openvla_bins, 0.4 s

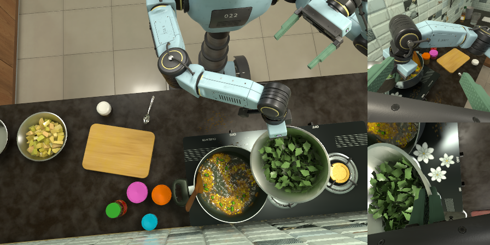R 287 30 895, 29 42 86, -4 -89 45, 4. L 288 -189 731, -67 68 29, -56 -73 39, 110. Camera 1276, -1 -21 -98

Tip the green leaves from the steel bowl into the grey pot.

125 129 127 130 134 127 0 128 128 128 128 128 128 255
